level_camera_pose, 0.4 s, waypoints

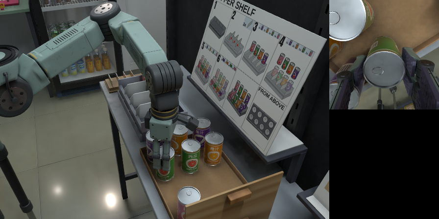R -8 573 571, 0 100 0, -25 0 -97, 52. Base. Camera 655, -1 59 81, 100 1 0
R498643393500600500475500403052 B500500500

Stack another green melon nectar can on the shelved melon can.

R498634393500600500474500403042
